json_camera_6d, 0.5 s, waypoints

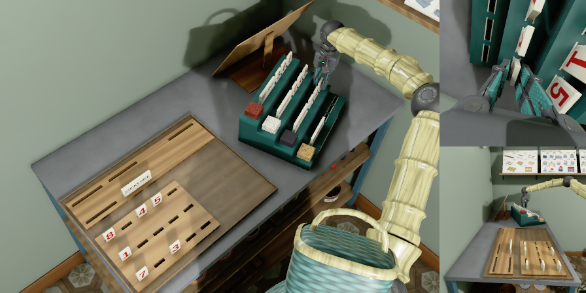R 389 -249 1751, 1 60 80, -87 -38 30, 22. Base. Camera 1337, 0 -60 -80
{"arm": {"position": [0.389, -0.249, 1.751], "rotation": [-0.484, 0.704, -0.520, -0.875, -0.380, 0.300], "gripper": 0.022}, "base": [0.000, 0.000, 0.000]}

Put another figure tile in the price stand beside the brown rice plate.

{"arm": {"position": [0.384, -0.267, 1.720], "rotation": [-0.480, 0.700, -0.529, -0.877, -0.383, 0.291], "gripper": 0.022}, "base": [0.000, 0.000, 0.000]}
